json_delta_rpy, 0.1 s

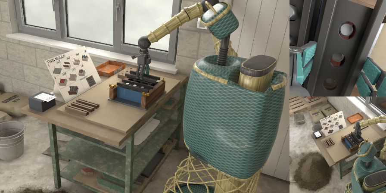R 670 -181 899, 1 0 -100, 19 -98 0, 80. Base. Camera -481 1338 1654, 54 -72 -43, -79 -61 5

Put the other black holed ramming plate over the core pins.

{"arm": {"grip": 0.63}}
